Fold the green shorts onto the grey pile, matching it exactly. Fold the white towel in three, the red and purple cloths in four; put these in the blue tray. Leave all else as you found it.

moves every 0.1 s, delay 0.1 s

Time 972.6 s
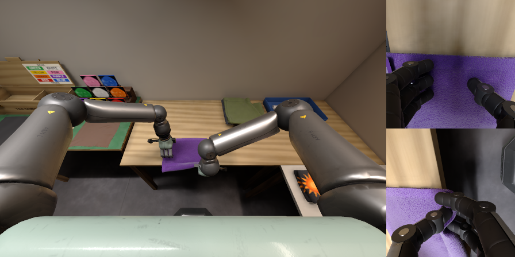C552 R514672319499594534493534406000t500493643i523490640m500512649r477500645e575570319 L462675346499600500500500600045t500532645i523469647m500469646r477470647e408562316 E500552

hold
hold
Li500501500m500501500
hold
hold
L500500499
hold
L500501499
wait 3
R500502497500500499500 Lm500500501
R500505494500499498500
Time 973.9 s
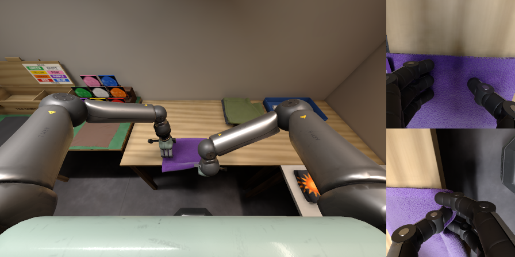C552 R514672319499594534493534406000t500493643i523490640m500512649r477500645e575571319 L462675346499600500500500600045t500532645i523470647m500470646r477470646e408563316 E500552

R500506493500498498500 Lr500499500
R500505494501498499500 Lt500500501
R500502496
Lm500499500r500499501
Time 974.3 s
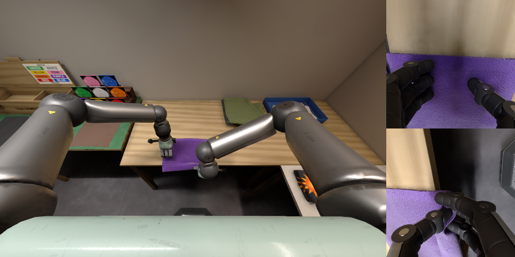C552 R514674317501594535496535406000t500493643i523490640m500512649r477500645e573573319 L462675346500600500500500600045t500532645i523470647m500470647r477470646e409563316 E500552

hold
hold
Rt500517490i500503502m500482492r500493496 Lm500499499
Rt500501497i500518505m500497496r500508500
Rt500482502i500528506m500513498r500519501
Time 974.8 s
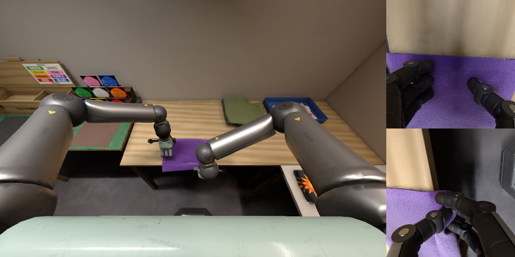C552 R514674316501594535496535406001t500494642i523493641m500513649r477502645e573573319 L462675346500600500500500600045t500532645i523470647m500469646r477470647e408563316 E500552

Rt500474502i500532505m500518498r500524501 Lr500499500
Rt500472503i500527503m500519499r500521501
Rt500484501i500519501m500511500r500516501 Lt500500499m500500501
Rt500493501i500510501m500504500
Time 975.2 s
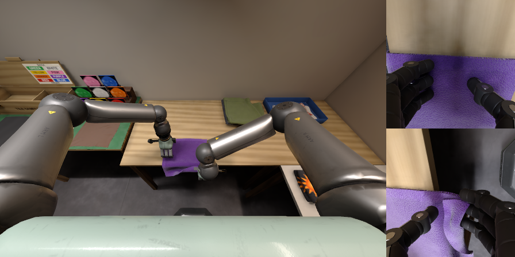C552 R514674316501594535496535406044t500469645i523526646m500531647r477526646e573573319 L462675346500600500500500600045t500532645i523470647m500469646r477470647e408563316 E500552

Rt500499500
Ri500501500m500499500
hold
hold
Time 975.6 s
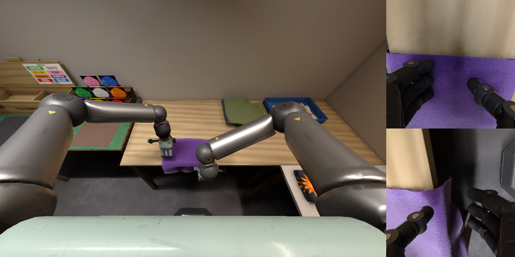C552 R514674316501594535496535406045t500468645i523530647m500531647r477531647e573573319 L462675346500600500500500600045t500532644i523470647m500469647r477470647e408563316 E500552

hold
hold
Lt500500501m500501500
hold
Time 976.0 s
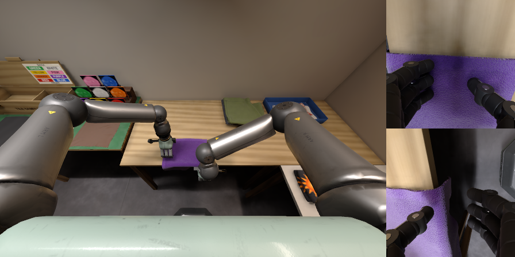C552 R514674316501594535496535406045t500468645i523530647m500530647r477531647e573573319 L462675346500600500500500600045t500532645i523470647m500469647r477470647e408563316 E500552

hold
hold
R500500495 Li500500501
R500501490499499500500
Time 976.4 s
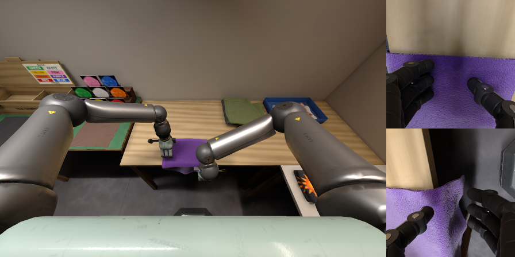C552 R514674316501594535496535406045t500468645i523530647m500530647r477531647e572573319 L462675346500600500500500600045t500532645i523470647m500470647r477470647e408563316 E500552

R501502488
R501501489500499500500 Lt500501500
R500501489 Li500499500
R500501489500499499500 Lm500500499
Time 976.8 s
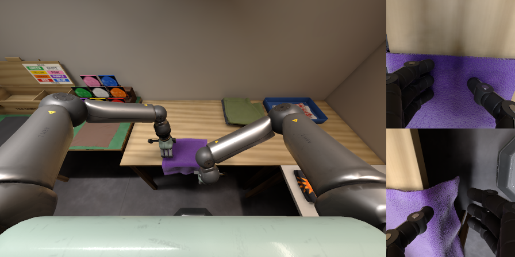C552 R514675311500594534498534406045t500468645i523530647m500530647r477531647e571574319 L462675346499600500500500600045t500532645i523470647m500470647r477470647e408563316 E500552

R500501489 Li500499499
R500501490500499500500 Lr500499500
R500501490500498500500 Lt500500499
R501501490
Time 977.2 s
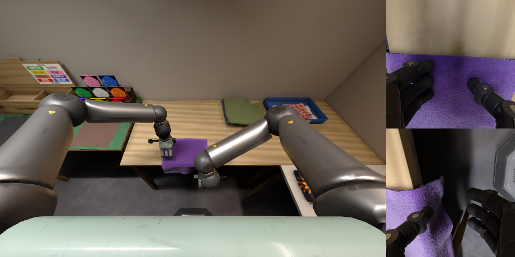C552 R514676307500594534500534406045t500468645i523530647m500530647r477531647e569576319 L462675346500600500500500600045t500532645i523469646m500470646r477469647e409563316 E500552

R501500493 Lm500500501
hold
hold
R500500499
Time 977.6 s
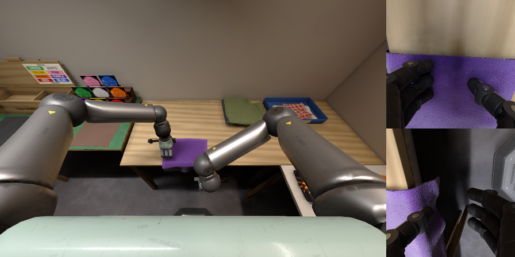C552 R514676306500594534500534406045t500468645i523530647m500530647r477531647e569577319 L462675346500600500500500600045t500532644i523469646m500470647r477469646e408563316 E500552

hold
Lt500500501i500500501
R500499498
hold
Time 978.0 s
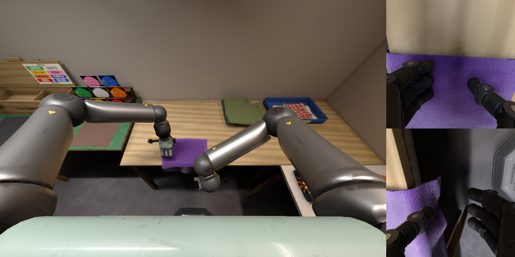C552 R514676305500594534500534406045t500468645i523530647m500530647r477531647e569577318 L462675346500600500500500600045t500532645i523469647m500470647r477469646e408563316 E500552

hold
R500500499
hold
hold
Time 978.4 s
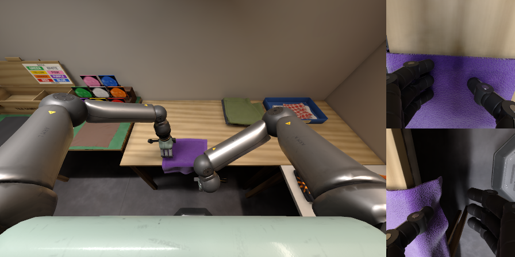C552 R514676305500594534500534406045t500468645i523530647m500530647r477531647e568577318 L462675346499600500500500600045t500532645i523470647m500470647r477469646e408563316 E500552

hold
hold
R500499499
hold
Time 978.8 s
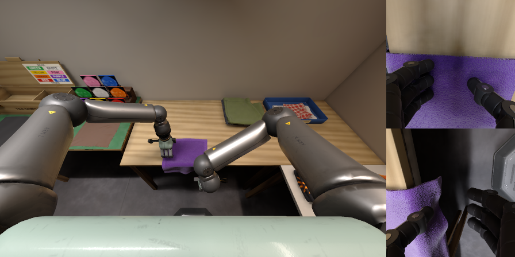C552 R514676305500594534500534406045t500468645i523530647m500530647r477531647e568577318 L462675346499600500500500600045t500532645i523470647m500470647r477469646e408563316 E500552

Lt500501500
hold
hold
Lr500499501
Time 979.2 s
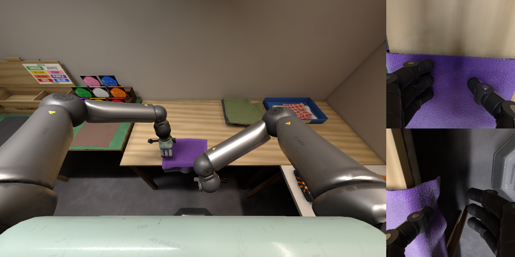C552 R514676305500594534500534406045t500468645i523530647m500530647r477531647e568577318 L462675346499600500500500600045t500532645i523470647m500470647r477469646e408563316 E500552

hold
Lm500499500
hold
hold
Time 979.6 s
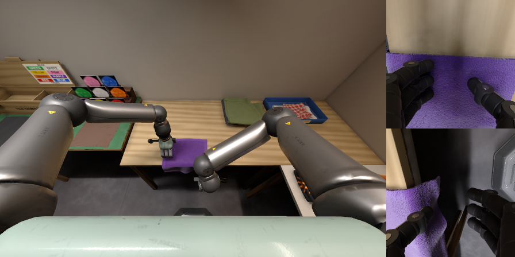C552 R514676305500594534500534406045t500468645i523530647m500530647r477531647e568577318 L462675346500600500500500600045t500532645i523470647m500469647r477470647e408563316 E500552

R500492500e494485506 Lr500499500
R500484502499500500500e491473509
R499481503e491468510 Lt500500499i500500499
R500482502498500500500e493470506
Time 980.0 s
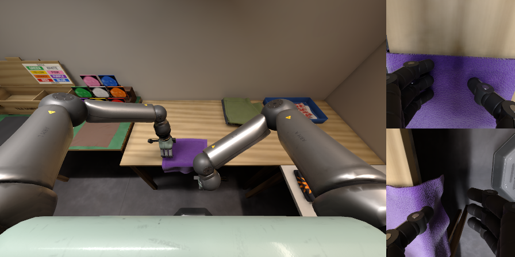C552 R514671306500594533500533406045t500468645i523530647m500530647r477531647e565568321 L462675346500600500500500600045t500532645i523470647m500469647r477469647e408563316 E500552

R500482501e498477504
R501483503498501500500e505483502
R500489513497501500500
R500495524496500500500 Li500500501
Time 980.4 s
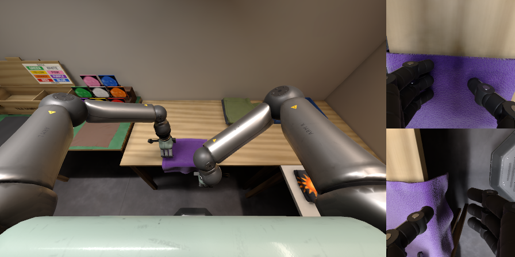C552 R514665309500595530500530405045t500468645i523530647m500530647r477531647e566560323 L462675346500600500500500600045t500532644i523470646m500469647r477469647e409563316 E500552

R500498529496500500500 Lt500500501
R499499529496500500500e522499498
R499500528495500500500
R500499528495500500500
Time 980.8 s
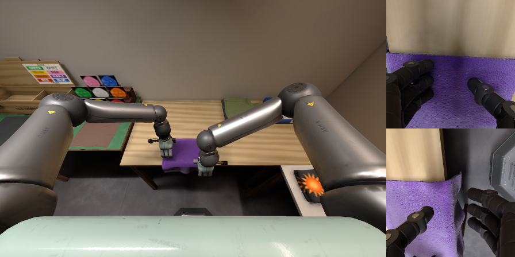C552 R513664321500597523500523403045t500468645i523530647m500530647r477531647e574558322 L462675346500600500500500600045t500532645i523470647m500469647r477469647e408563316 E500552

R500498529496500501500
R499499528496500501500 Lm500501500
R500499528496500500500 Lm500501500
R499499527496500500500
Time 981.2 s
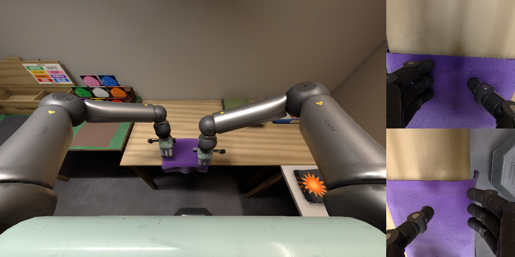C552 R513664334500599516500516401045t500468645i523530647m500530647r477531647e577557321 L462675346499600500500500600045t500532645i523470647m500469647r477469647e408563316 E500552

R499503520496500500500
R500507512496500500500
R500509508495500500500
R499509507495500500500
